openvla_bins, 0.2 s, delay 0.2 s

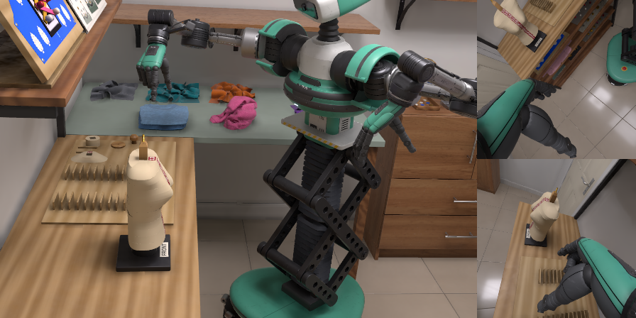R -228 -200 1756, 12 91 40, -33 42 -85, 64, tips 15 -7 124, 15 99 126, 6 43 74, -10 40 66, -21 39 60. L 351 -14 1413, 29 90 33, 94 -20 -29, 96, tips 15 12 123, 21 -106 124, 4 -106 125, -13 -107 122, -28 -104 102. Base. Camera 910, 6 -91 -41

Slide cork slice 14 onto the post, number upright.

128 128 128 128 128 128 171 128 128 128 128 128 128 128 128 128 128 128 128 128 128 128 128 128 128 128 128 128 255 128 128 128 128 128 128 128 128 128 128 128 128 128 128 128 127 123 131
